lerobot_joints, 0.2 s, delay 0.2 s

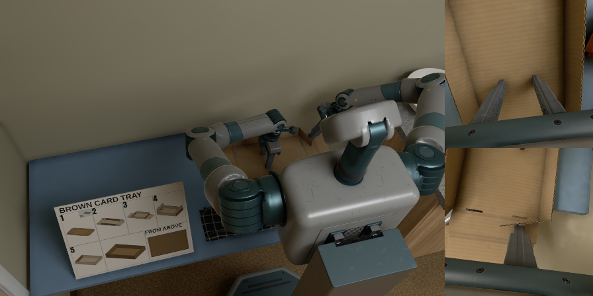R joints 75 43 -119 83 -75 34 -62, 599 -254 37, 4 38 -93, 100 0 5, 0. L joints 58 7 -94 77 60 -76 -15, 548 -41 15, 0 0 -100, -100 -1 0, 56. Torso joints 889. Base. Camera -386 438 1550, 55 -17 -82, -24 -97 4
{"right_j1.pos": 74.6, "right_j2.pos": 42.9, "right_j3.pos": -119.4, "right_j4.pos": 82.9, "right_j5.pos": -74.8, "right_j6.pos": 33.8, "right_j7.pos": -62.3, "right_grip.pos": 0, "left_j1.pos": 57.6, "left_j2.pos": 7.4, "left_j3.pos": -93.8, "left_j4.pos": 76.8, "left_j5.pos": 59.6, "left_j6.pos": -76.0, "left_j7.pos": -15.2, "left_grip.pos": 44, "t1.pos": 889.3, "forward.pos": 0.0, "left.pos": 0.0, "turn_left.pos": 0.0}

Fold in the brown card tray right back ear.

{"right_j1.pos": 74.6, "right_j2.pos": 39.4, "right_j3.pos": -118.9, "right_j4.pos": 82.0, "right_j5.pos": -73.8, "right_j6.pos": 35.8, "right_j7.pos": -60.1, "right_grip.pos": 0, "left_j1.pos": 57.1, "left_j2.pos": 7.1, "left_j3.pos": -94.1, "left_j4.pos": 75.6, "left_j5.pos": 59.3, "left_j6.pos": -75.4, "left_j7.pos": -15.6, "left_grip.pos": 44, "t1.pos": 888.6, "forward.pos": 0.0, "left.pos": 0.0, "turn_left.pos": 0.0}
